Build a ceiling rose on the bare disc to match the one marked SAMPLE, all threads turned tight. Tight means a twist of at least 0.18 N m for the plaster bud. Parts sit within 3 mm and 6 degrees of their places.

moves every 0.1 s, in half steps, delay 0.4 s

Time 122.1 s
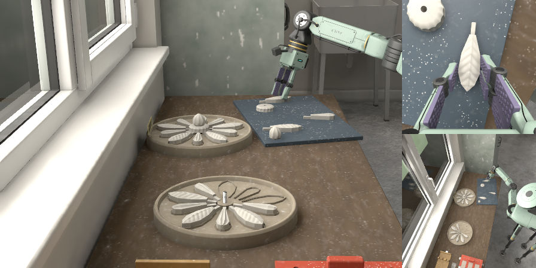C518 R558634768467594487463500593035e639594711

R493452479516496500500
R488444455528492498500
R482442430540490498500
R478448414544490498500
R474452397548488499500
R469456381551486501500e541458488
R463466366547482502500e521464491
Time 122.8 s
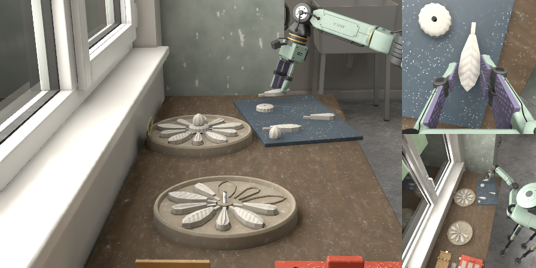C518 R556626764468595497460490591035e645589711

R463482362529478502500e497472494
R460494358512476500500
R464500360502476500500
R464500360498474498500
R462500358496472499500
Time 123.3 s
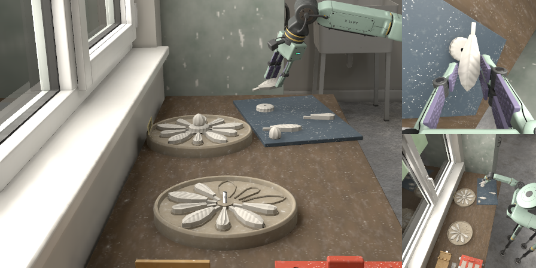C518 R549614736467588534451453573035e658579708

R463500362494474499500
R462500356494472499500
R462500358496472501500
R462500360496474501500
R464500360494474501500
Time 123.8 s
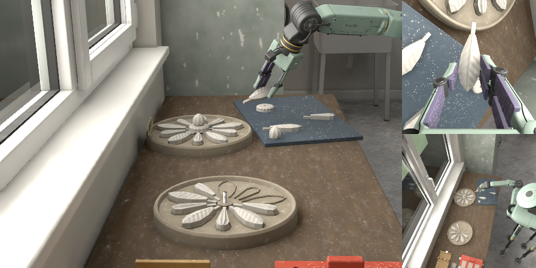C518 R539613699459586531437449558034e649574708

R464500360494472501500
R464500360494472501500e408496474
R465500364494474503500e405500467
R465500362492474499500
R464500360489472491500
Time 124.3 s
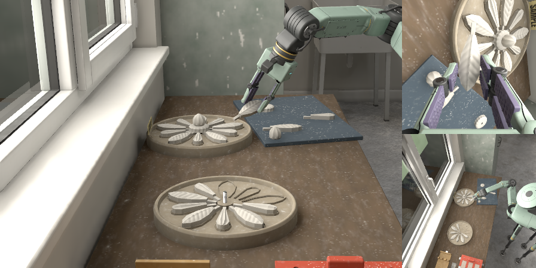C518 R529613662454587517424451543034e629570706

R464506358483470482500
R466518359478468471500
R466530359475466463500
R466538359474466459500
R472542373478470461500
